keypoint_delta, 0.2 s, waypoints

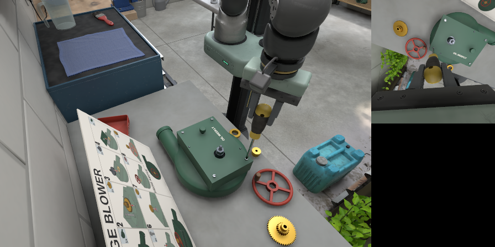R 163 341 330, 1 100 0, -84 0 55, 32. Camera 629, -1 74 67, 100 2 0

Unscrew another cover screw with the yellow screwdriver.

R500503500497500527500500475
